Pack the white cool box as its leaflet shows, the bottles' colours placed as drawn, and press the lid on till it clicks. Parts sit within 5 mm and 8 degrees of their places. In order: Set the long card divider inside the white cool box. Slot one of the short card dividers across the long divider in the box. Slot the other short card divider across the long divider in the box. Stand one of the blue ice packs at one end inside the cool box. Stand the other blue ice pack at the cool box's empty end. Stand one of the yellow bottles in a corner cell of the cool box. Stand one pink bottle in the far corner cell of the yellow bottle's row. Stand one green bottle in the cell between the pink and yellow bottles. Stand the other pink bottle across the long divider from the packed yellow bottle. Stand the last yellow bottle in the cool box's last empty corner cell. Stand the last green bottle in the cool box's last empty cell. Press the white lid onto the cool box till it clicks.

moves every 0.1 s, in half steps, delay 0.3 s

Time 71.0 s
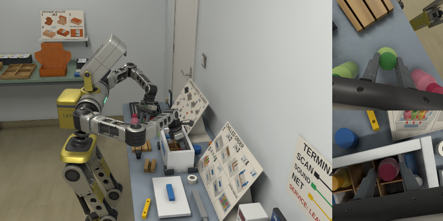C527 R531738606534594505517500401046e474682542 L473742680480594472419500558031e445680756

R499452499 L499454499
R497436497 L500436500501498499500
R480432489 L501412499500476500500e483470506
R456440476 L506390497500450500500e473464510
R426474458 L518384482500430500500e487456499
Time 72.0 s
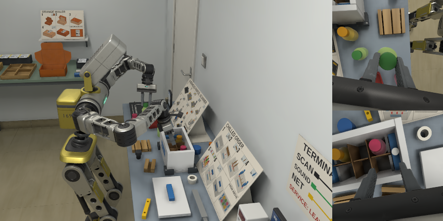C527 R514723596534594505517499401046e465674530 L478707675499594467400501505031e442668756

R470512482 L590502404499428499500
R489506494 L590502404499428499500e566456388
L589502405499430499500e556460375
R500500500 L589500405500430497500e548470367
L586500408500430497500e539482361
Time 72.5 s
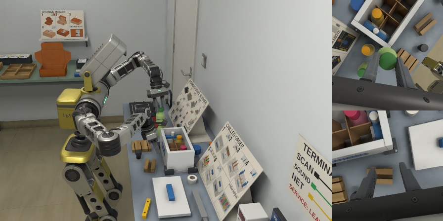C527 R498728587534594506517500401046e451677517 L502705649520594473420500440031e463655734

L582500412499434499500e529494360
L565502429499448499500e518504383
L545502452501462499500
L524502476500480497500
L510502493499492499500
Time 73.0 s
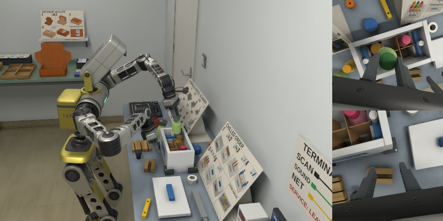C527 R497728587533594505517500401046e451678517 L524705624532594490470500405031e475648698

hold
hold
hold
hold
L501500501
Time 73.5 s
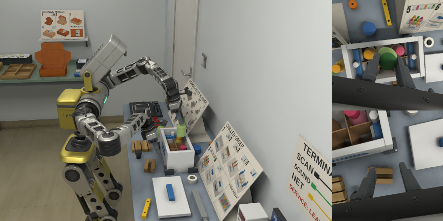C527 R497728587533594506517500401046e451678517 L528705619534594494483500401031e476649686

hold
L503500500
hold
L500500500
hold
L499506501
L499520501501502501500
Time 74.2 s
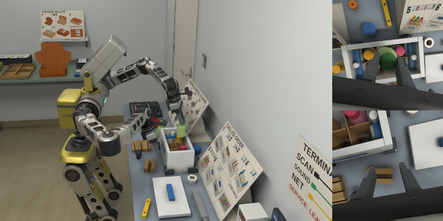C527 R497728587533594505517500401046e451678517 L529705619534594494483500401031e476650686

L499538501
L500550500501502499500
L501554501
L504554501500500500500e508518497
L503554500
L500558500
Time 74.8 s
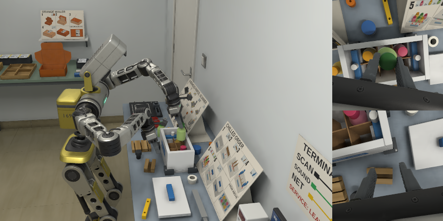C527 R497728587533594505517500401046e451678517 L529713620533594495482501402031e478653687

L497564500
L500564500
L499556499
L499542501e504516493
L499524501
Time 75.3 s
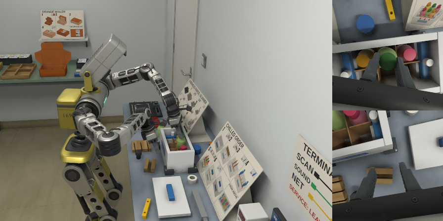C527 R497728587533594505517500401046e451677517 L529729620533594495482501402031e480659686

L500508500
hold
L500500500
hold
L500500500500500500515
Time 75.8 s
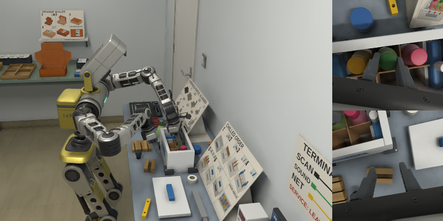C527 R497728587533594505517500401046e451678517 L529738620533594495482501402031e481664685

hold
hold
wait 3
L500494500
L500480500
L500460500
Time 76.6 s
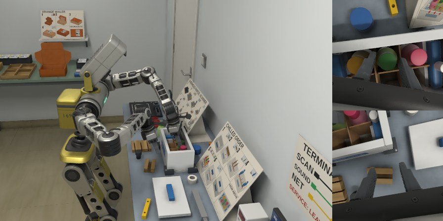C527 R497728587533594505517500401046e451678517 L529738620533594495482501402046e481664685

L500440500
L492428508500510500500
L476430530500532500500e486458557
L458446554500550500500
L438478579500556500500
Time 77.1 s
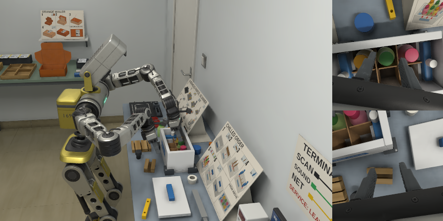C527 R497728587533594506517500401046e451678517 L529728620533594494481501402046e480660686

R497500508 L422504598500556500500
R492498531 L418514605499556501500e454512640
R485494561 L417516606500556503500e442520632
R476492595 L415516605501554501500e431530626
R476492617 L417518606501554501500e420540618
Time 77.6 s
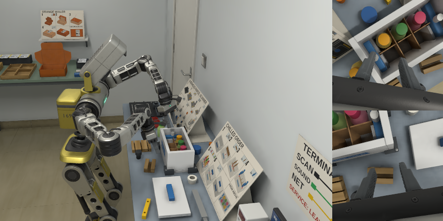C527 R497728588533594506516500401046e451677517 L514720639528594480439501421046e475654713

R485492629 L415518608501556501500e407546608
R499492632 L415516608500556503500e396550596
R513492631 L414516606500556503500
R527492629 L414516606501556501500
R543492624 L414516609501556501500
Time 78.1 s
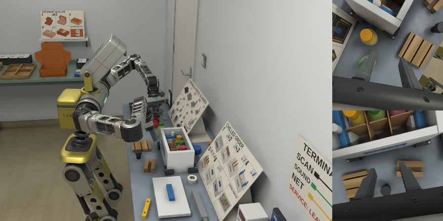C527 R493726617533594505517500401046e471673538 L492724668514594469408501461046e454663746

R553494620 L415516608501556501500
R555498614 L417516606501554501500
R551510596 L425514595501548501500
R533528558 L442512572501536504500
R516534524 L465508547501524504500
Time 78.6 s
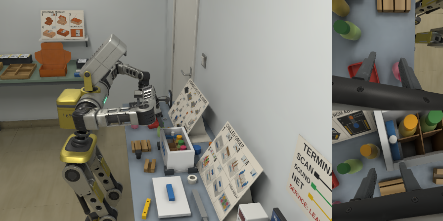C527 R503724650533594505516499401046e483672572 L469728696497594466401501511046e421679764

R508522506 L484504521501512501500
R503508500501500499500
R501500499
hold
hold
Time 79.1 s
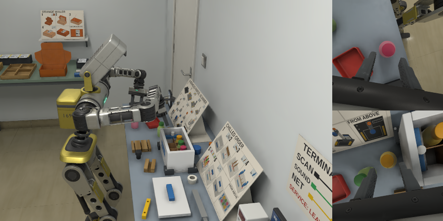C527 R509730662533594505516500401046e483675587 L459730710489594467406501535046e403687764

hold
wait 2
R507516501 L497514494
R511532503 L494532489501500501500
R513542504 L493542484
R514544503 L494542483
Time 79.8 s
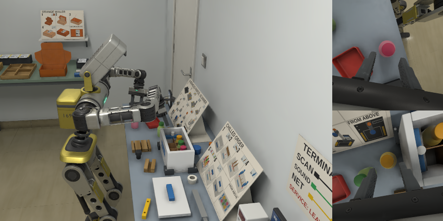C527 R509730661534594506516500401046e483675587 L458730710488594468406500535046e403687764

R514540503 L494538486e500504500
R510532501 L496532490e500506500
R504518501 L497518494
R503506500
hold
